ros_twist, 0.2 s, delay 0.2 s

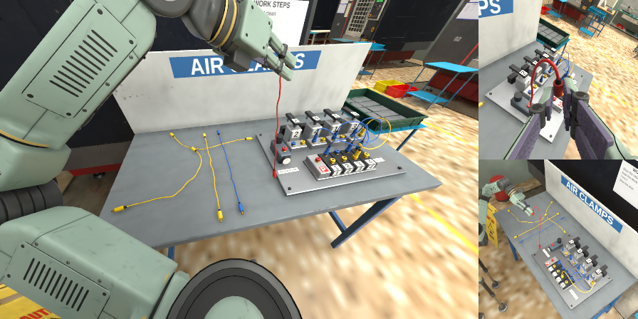R 612 -125 398, 38 -79 -48, -77 -56 31, 12. Base. Head -4 44. Camera 238 -6 493, 72 -5 -69, -7 -100 0

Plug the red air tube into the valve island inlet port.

twist: {linear: {x: -0.001, y: 0.004, z: 0.005}, angular: {x: 0.00, y: 0.00, z: 0.00}}
gripper: {position: 0.000}
cmd_vel: {linear: {x: 0.000, y: 0.000}, angular: {z: 0.00}}
head: {pan: 0.00, tilt: 0.00}
